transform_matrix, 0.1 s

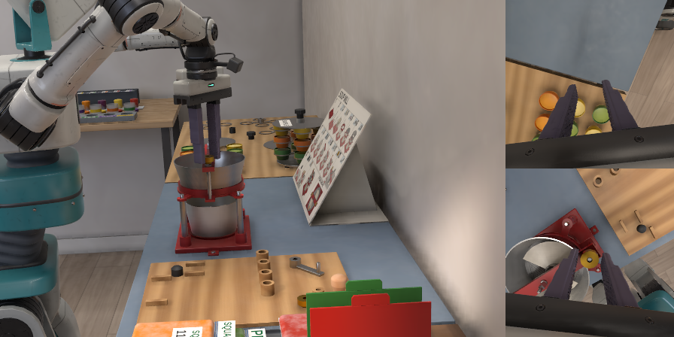R 403 -125 219, 0 0 -100, -81 -59 0, 37. L 491 409 178, 1 0 -100, -98 -22 -1, 40. Base. Camera 150 -1562 571, 23 94 -26, 97 -25 -4
right matrix: 0.590 -0.807 0.002 0.403 -0.807 -0.590 -0.004 -0.125 0.004 0.001 -1.000 0.219; gripper: 0.037
left matrix: 0.216 -0.976 0.007 0.491 -0.976 -0.216 -0.001 0.409 0.003 -0.006 -1.000 0.178; gripper: 0.040
base: 0.000 0.000 0.000

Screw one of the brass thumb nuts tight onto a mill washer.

right matrix: 0.888 -0.459 0.003 0.403 -0.459 -0.888 -0.003 -0.125 0.004 0.001 -1.000 0.218
left matrix: 0.216 -0.976 0.006 0.492 -0.976 -0.216 -0.001 0.408 0.002 -0.006 -1.000 0.178
